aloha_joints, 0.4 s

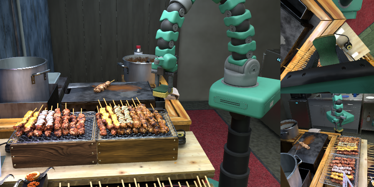R joints -67 7 12 29 -33 15 -18, 266 385 216, 1 -1 -100, -98 -18 -1, 52. Torso joints 363. Camera -431 1425 639, 59 -73 -34, -78 -63 1
[-1.163, 0.114, 0.204, 0.510, -0.577, 0.269, -0.311, 0.48, 0.363]

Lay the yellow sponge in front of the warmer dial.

[-1.364, 0.100, 0.185, 0.535, -0.556, 0.251, -0.284, 0.46, 0.364]
